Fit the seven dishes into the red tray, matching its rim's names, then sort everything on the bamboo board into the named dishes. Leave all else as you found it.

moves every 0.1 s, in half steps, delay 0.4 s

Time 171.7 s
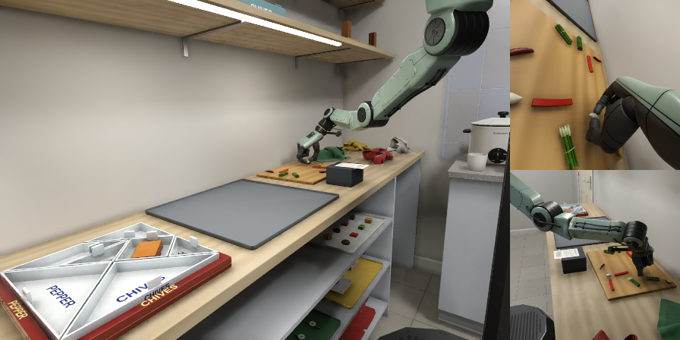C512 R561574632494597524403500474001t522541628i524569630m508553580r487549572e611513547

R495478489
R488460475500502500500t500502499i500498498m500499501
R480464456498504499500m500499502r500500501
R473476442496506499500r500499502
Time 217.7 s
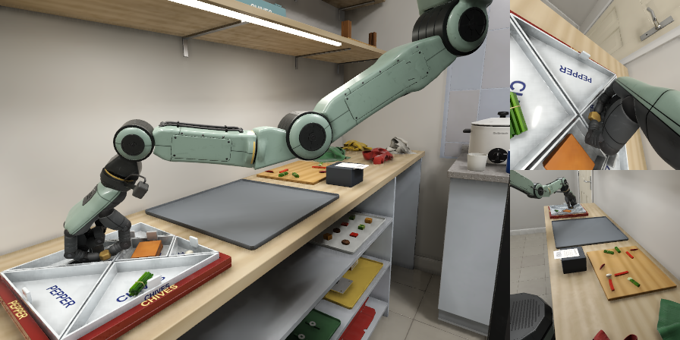C512 R414573398505596527407514467008t522536629i524573631m508553581r487550572e521516415

R515460552497502500500t500496500m500499505r500498505
R525478586t500499499m500499506r500499506
R531494612496502499500m500500505r500499505
R534502625496504499500t500501500m500500503r500500503
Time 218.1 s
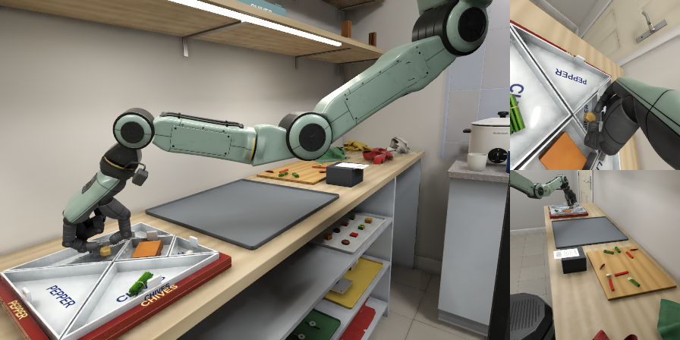C512 R414566399504596527407514467013t522533629i524575630m508553581r487550571e522516416

R536502626496504499500m500500502r500500502
R536500626496504499500
R536500629496504499500m500500501
R536502629496504499500
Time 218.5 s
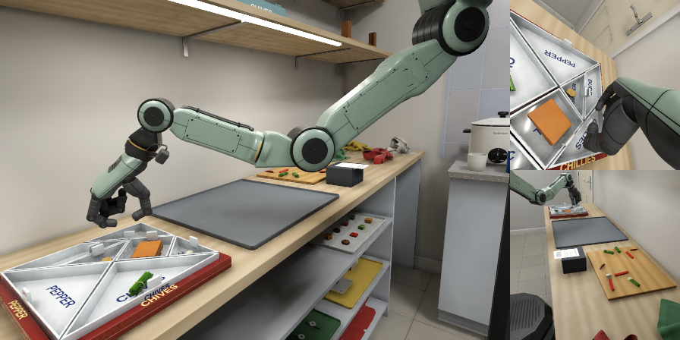C512 R420562419504597524406512468018t522530629i523582631m508553588r487549578e526525425

R539502628496504499500
R543500626496504499500
R545500623496504499500
R552500620496504499500
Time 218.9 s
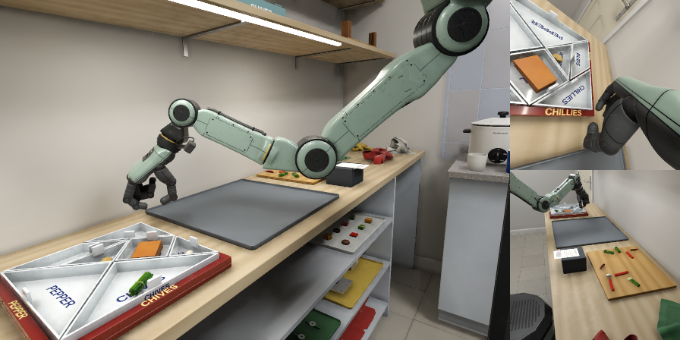C512 R428562447504598521405510471017t522531629i523582631m508552589r487549579e532533439

R557500616496504499500
R561500614497504500500
R568500612497504500500
R573500608496504499500
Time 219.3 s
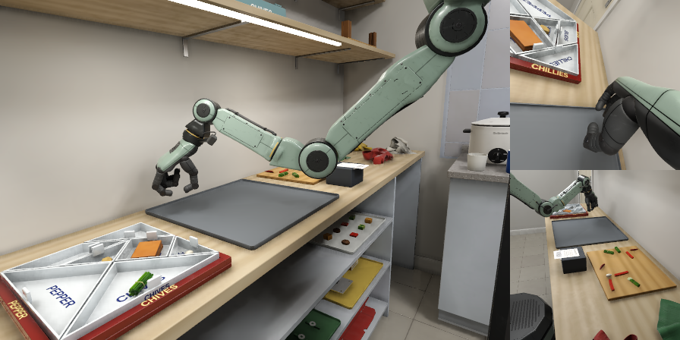C512 R437562475504599517404508473017t522531629i523582631m508552589r487549579e538536453

R577500606496504499500
R580500601496504499500
R586500597496504499500
R589500592494502501500
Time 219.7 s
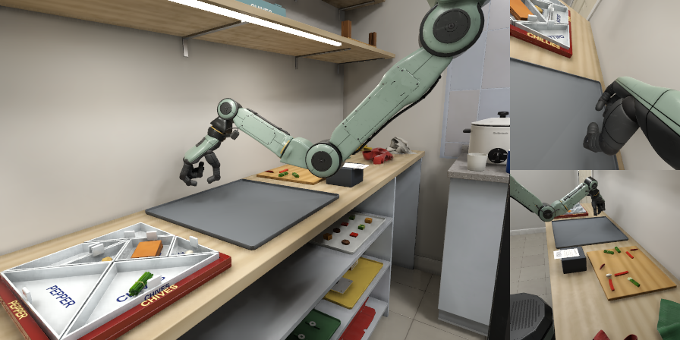C512 R452562500503599513403506475017t522531629i523582631m508552589r487549579e546539466

R593500590496502502500
R597500588497504500500
R599500585496504499500
R600500580496502499500
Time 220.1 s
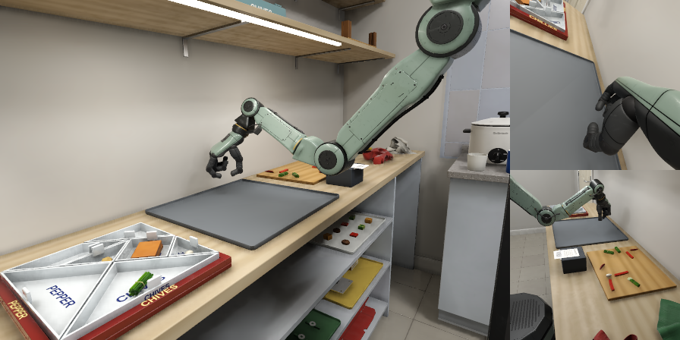C512 R470562522503600510403505478017t522531629i523582631m508552589r487549579e555540477

R600500580496502499500
R603500580496504499500
R603502580496504499500
R603506580496502499500
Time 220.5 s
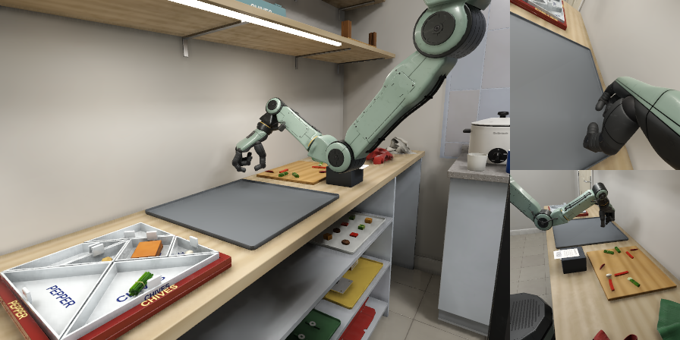C512 R492562541501600506402502480017t522531629i523582631m508552589r487549579e566541486

R603512580496502499500
R596524575497502500500
R587536567497502500500
R561544546
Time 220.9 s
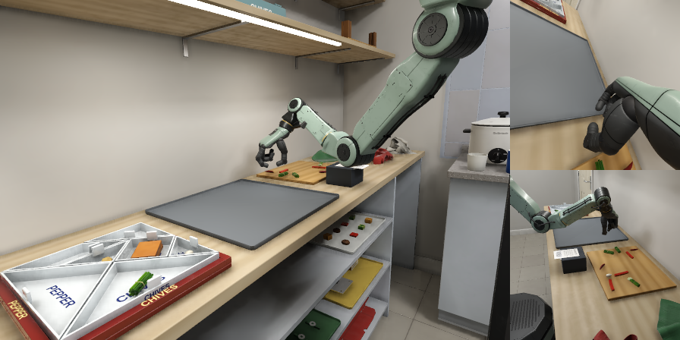C512 R515563559501600503402501482017t522531629i523582631m508552589r487549579e576539495

R532544525501502498500
R510528510
hold
hold
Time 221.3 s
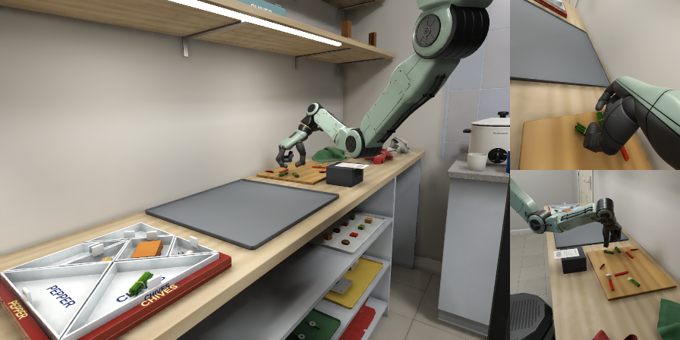C512 R535569575499600499401499483017t522531629i523582631m508552589r487549579e586534505

hold
hold
hold
hold
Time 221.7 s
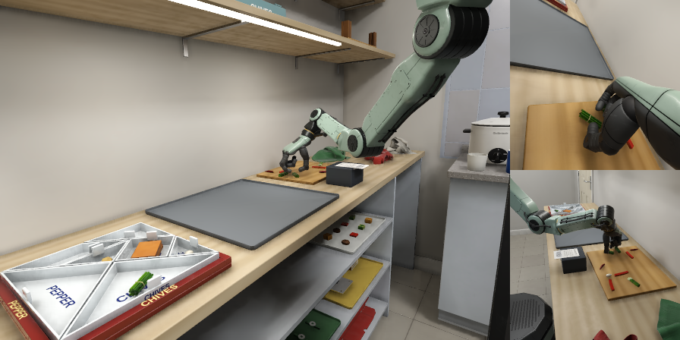C512 R538574577500600500401500484017t522531629i523582631m508552589r487549579e588534506

R498498499
hold
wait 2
R501512498500498500500
R501522498499496502500
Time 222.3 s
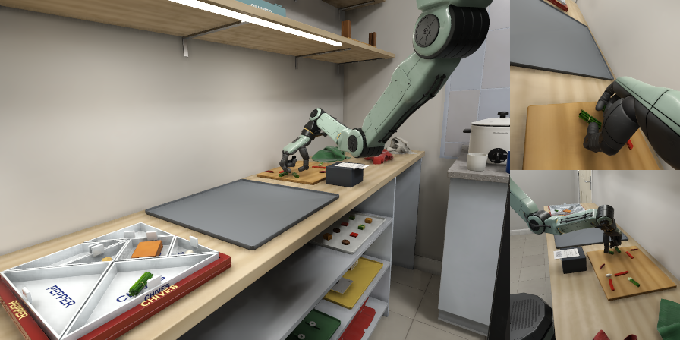C512 R538574577500600500401500484017t522531629i523582631m508552589r487549579e588534505

R501526498
R502520501
R500512500
R500504500
hold
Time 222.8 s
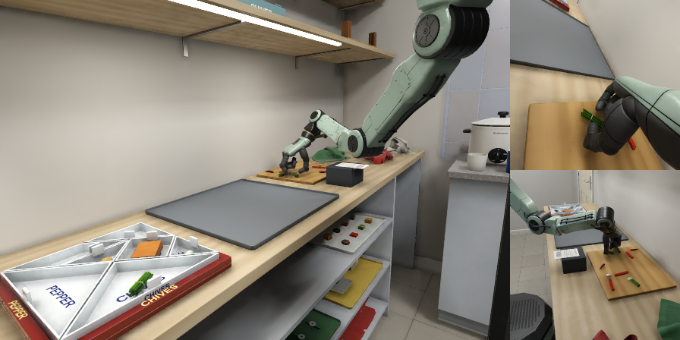C512 R538576576500600500402500482017t522531629i523582631m508552589r487549579e588534505

hold
Rt500504500i500497501
Rt500505500i500496501
Ri500496501
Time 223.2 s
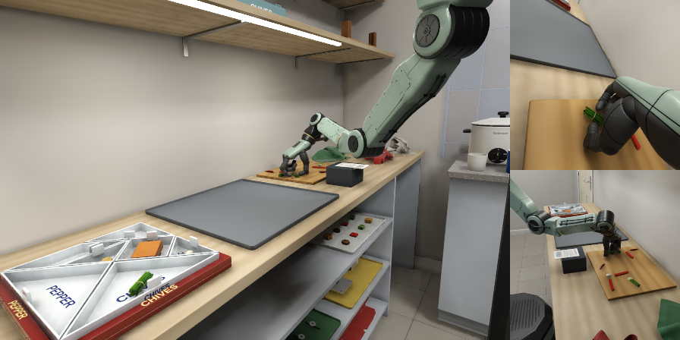C512 R538579576499600500402499482017t522531629i523581630m508552589r487549579e589534505

Ri500495501
Rt500502500i500495501
Ri500495500
Rt500502500i500495500
Rt500503500i500495500
Rt500499499i500500501
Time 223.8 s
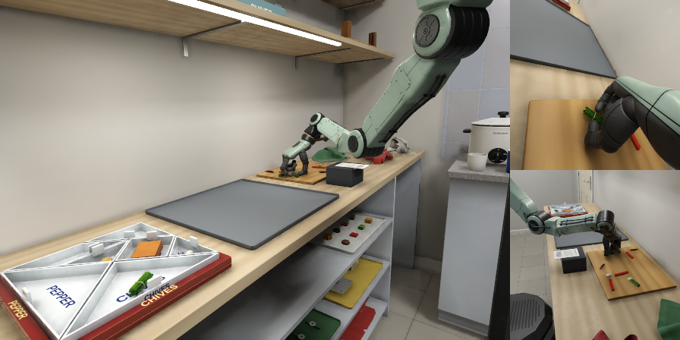C512 R538579576499600500402499482010t522535629i523577630m508552589r487549579e589535505

Rt500501499i500499499m500500499r500500499
Rt501502498m500500496r500500496
Rt501503499i501497499
R500500500m500500496r500500496
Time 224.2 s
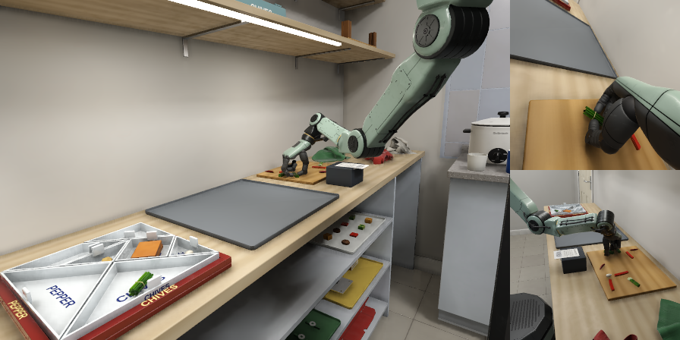C512 R538579576499600500402499482006t522537629i524572630m508552589r487549579e589535505

R500494500i500497500m500500496r500500497
R498484499t500503499m500500496r500500497
R498476499i500497499m500500496r500501497
R500476500t500503499m500500497
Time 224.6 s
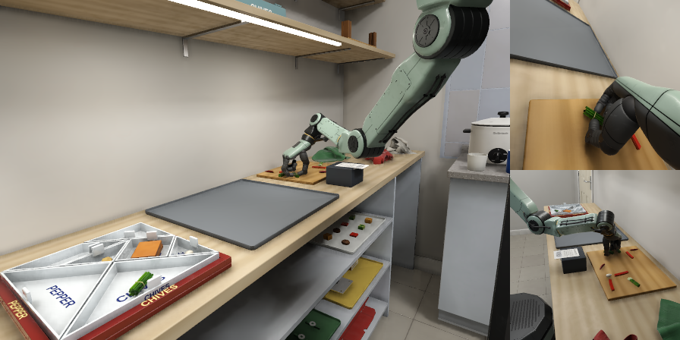C512 R538579576499600500402499482005t522538628i524572630m508552586r487549576e589535505

R500478500m500501497r500501498
R500484500
Rt500503500i500497499
hold
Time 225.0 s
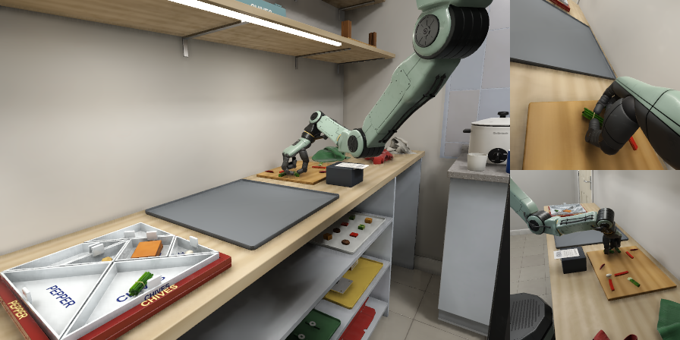C512 R538576576500600500402499482004t522539628i524570630m508552581r487549572e588534505

hold
R502500501
R498488496500498500500t500503499i501496499
R488468489
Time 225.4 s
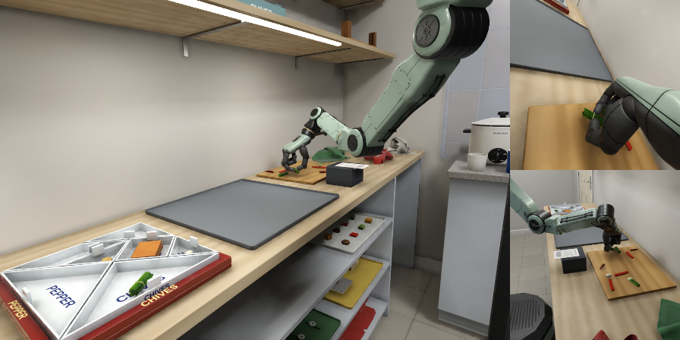C512 R538573576499600500402499482004t522539628i524570630m508553579r487550570e588534506

R468456470501494498500
R440456443503486500500
R419468423503482500500
R410482416502482501500
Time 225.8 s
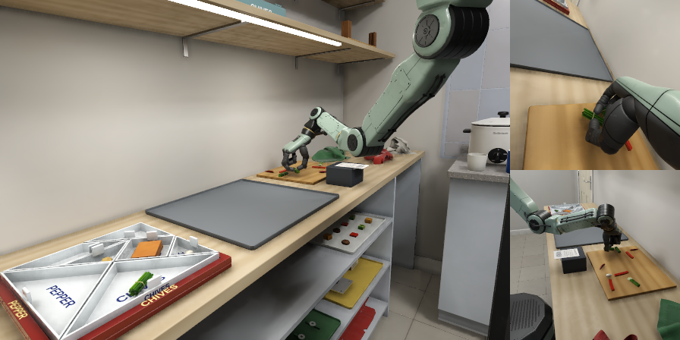C512 R538572576499600500402499481003t522539629i524570631m508553579r487550570e588534506

R408492413502482501500
R408498413502480501500
R408500413502480501500
R408500413502480504500
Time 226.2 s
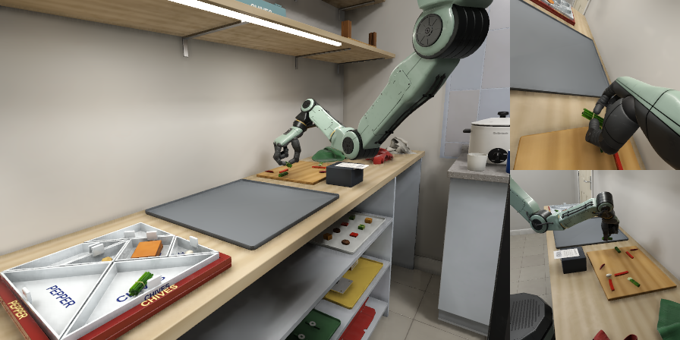C512 R525563565500600502404500473003t522539629i525570631m508553579r487550570e582536502

R408500413502480504500
R409500411502480501500
R410500409502480501500
R411500408502480504500
